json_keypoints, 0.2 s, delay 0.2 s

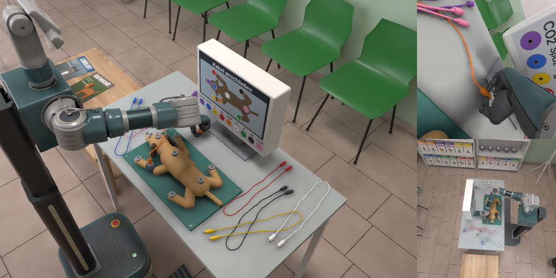R 596 -55 7, 12 -33 -94, 96 28 2, 2, tips 18 34 106, 18 58 108, 7 44 63, -10 41 57, -22 41 52. Base. Camera -40 -985 1209, 39 55 -74, 82 -58 0
{"arm": {"points": [582.1, -15.6, 119.8, 585.8, -58.5, 7.3, 606.9, -52.2, 7.7], "thumb": [18.0, 33.9, 106.0], "index": [18.4, 57.6, 107.8], "middle": [6.7, 44.3, 63.5], "ring": [-9.7, 41.3, 56.6], "little": [-21.6, 40.8, 51.6]}, "base": [0.0, 0.0, 0.000]}

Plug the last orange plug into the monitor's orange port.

{"arm": {"points": [562.2, -18.3, 123.5, 579.8, -58.4, 11.3, 596.6, -46.7, 11.6], "thumb": [18.7, 39.0, 102.9], "index": [19.5, 51.6, 104.6], "middle": [6.6, 45.0, 62.7], "ring": [-10.2, 43.7, 55.3], "little": [-21.0, 40.4, 52.0]}}
